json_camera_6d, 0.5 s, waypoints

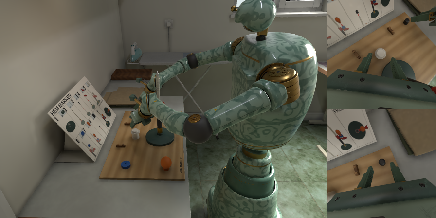R -157 -21 1333, -58 64 51, 21 -48 85, 48. L -127 72 1095, -35 47 81, 79 -32 52, 52. Base. Camera 713, -3 -87 -49
{"right": {"position": [-0.157, -0.021, 1.333], "rotation": [-0.789, -0.597, -0.149, 0.206, -0.484, 0.850], "gripper": 0.048}, "left": {"position": [-0.127, 0.072, 1.095], "rotation": [-0.500, -0.826, 0.262, 0.793, -0.315, 0.520], "gripper": 0.052}, "base": [0.000, 0.000, 0.000]}

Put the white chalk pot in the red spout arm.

{"right": {"position": [-0.157, -0.021, 1.333], "rotation": [-0.789, -0.597, -0.149, 0.206, -0.485, 0.850], "gripper": 0.048}, "left": {"position": [-0.147, 0.100, 1.143], "rotation": [-0.500, -0.826, 0.262, 0.793, -0.315, 0.520], "gripper": 0.052}, "base": [0.000, 0.000, 0.000]}
